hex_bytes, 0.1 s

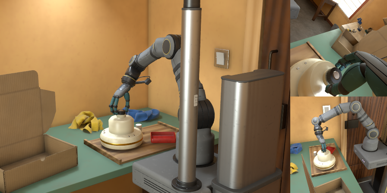R -102 458 1555, 0 100 0, -75 0 -67, 47, tips 12 10 105, 20 69 106, 5 69 106. Base. Camera 617, 0 25 97, 100 0 0

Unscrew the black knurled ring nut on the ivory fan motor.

8008008007FE7FEAA269A800800800800800800800800800800800800
